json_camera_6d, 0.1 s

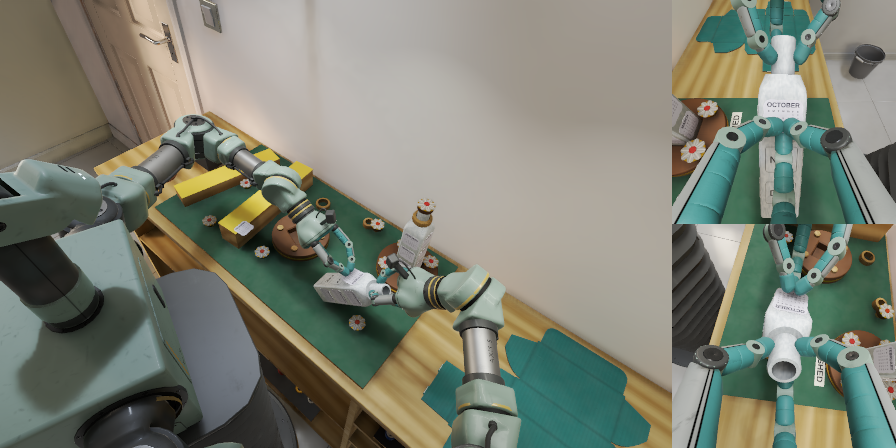R 96 143 813, -55 12 82, 78 -26 56, 23, tips 0 -19 146, 17 11 146, -16 11 146. L 21 102 866, 61 79 3, -36 31 -88, 0, tips 0 7 147, 7 -4 147, -8 -5 148. Base. Camera 898, 4 -66 -75
{"right": {"position": [0.096, 0.143, 0.813], "rotation": [-0.289, -0.956, -0.049, 0.782, -0.265, 0.565], "gripper": 0.023, "thumb": [0.000, -0.019, 0.146], "index": [0.017, 0.011, 0.146], "middle": [-0.016, 0.011, 0.146]}, "left": {"position": [0.021, 0.102, 0.866], "rotation": [0.706, -0.528, -0.472, -0.358, 0.310, -0.881], "gripper": 0.000, "thumb": [0.000, 0.007, 0.147], "index": [0.007, -0.004, 0.147], "middle": [-0.008, -0.005, 0.148]}, "base": [0.000, 0.000, 0.000]}

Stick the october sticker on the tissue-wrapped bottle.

{"right": {"position": [0.096, 0.143, 0.813], "rotation": [-0.289, -0.956, -0.051, 0.780, -0.266, 0.566], "gripper": 0.008, "thumb": [0.002, 0.000, 0.136], "index": [-0.007, -0.003, 0.131], "middle": [0.008, -0.002, 0.131]}, "left": {"position": [0.024, 0.111, 0.872], "rotation": [0.779, -0.429, -0.457, -0.305, 0.377, -0.874], "gripper": 0.000, "thumb": [0.000, 0.003, 0.145], "index": [0.002, -0.003, 0.145], "middle": [-0.002, 0.000, 0.145]}, "base": [0.000, 0.000, 0.000]}
